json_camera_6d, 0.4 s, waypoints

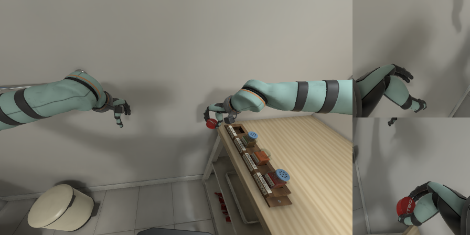R 150 20 499, 1 73 68, -55 -57 62, 38, tips 13 12 104, 18 63 105, 3 63 105. L -205 4 468, 1 73 68, -6 68 -73, 57, tips 13 -5 105, 18 -74 106, 3 -74 105. Base. Camera 496, -1 -73 -68
{"right": {"position": [0.150, 0.020, 0.499], "rotation": [-0.838, 0.374, -0.398, -0.546, -0.566, 0.617], "gripper": 0.038, "thumb": [0.013, 0.012, 0.104], "index": [0.018, 0.063, 0.105], "middle": [0.003, 0.063, 0.105]}, "left": {"position": [-0.205, 0.004, 0.468], "rotation": [0.998, 0.037, -0.052, -0.063, 0.678, -0.733], "gripper": 0.057, "thumb": [0.013, -0.005, 0.105], "index": [0.018, -0.074, 0.106], "middle": [0.003, -0.074, 0.105]}, "base": [0.000, 0.000, 0.000]}

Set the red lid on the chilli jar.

{"right": {"position": [0.151, 0.020, 0.500], "rotation": [-0.838, 0.374, -0.398, -0.546, -0.566, 0.617], "gripper": 0.023, "thumb": [0.014, 0.033, 0.100], "index": [0.017, 0.049, 0.102], "middle": [0.003, 0.055, 0.103]}, "left": {"position": [-0.205, 0.004, 0.468], "rotation": [0.998, 0.037, -0.052, -0.063, 0.678, -0.732], "gripper": 0.057, "thumb": [0.013, -0.005, 0.105], "index": [0.018, -0.074, 0.105], "middle": [0.003, -0.075, 0.105]}, "base": [-0.007, 0.006, -0.056]}
